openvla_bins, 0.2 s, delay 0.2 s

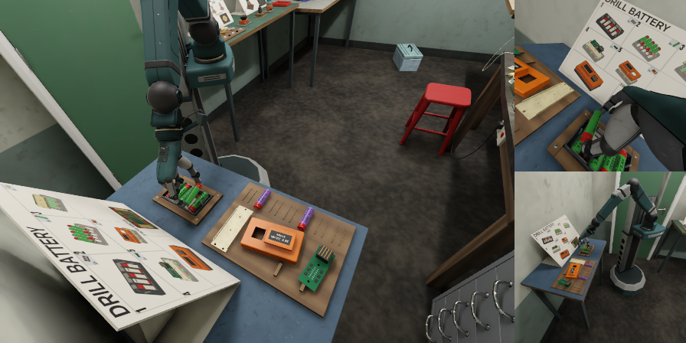R -176 52 600, 34 69 64, -37 72 -59, 40, tips 15 9 124, 15 83 125, 6 45 63. Base. Camera 522, -8 -69 -72

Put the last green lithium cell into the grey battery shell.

126 128 132 129 134 131 66 128 128 128 128 128 128 128 128 128 128 128 128
